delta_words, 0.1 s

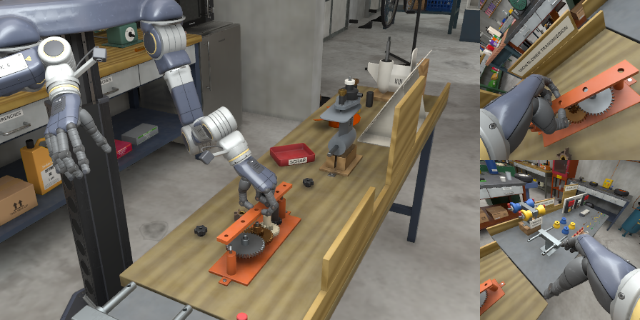R -297 410 854, 45 88 -13, -13 -8 -99, 96, tips 15 -12 123, 21 106 124, 4 106 125, -13 107 122, -28 104 102. L 31 639 1001, -1 100 0, -87 -1 50, 14, tips 16 -27 108, 19 -65 109, 6 -45 62, -11 -43 56, -22 -42 51. Base. Camera 735, -1 44 90, 100 2 0

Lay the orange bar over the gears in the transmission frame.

R right 0t500500500i500500500r500500500 L down 2 near 1 ccw 2 close 14t503475486i504525483m500501501r500500500l500500500 B500500500
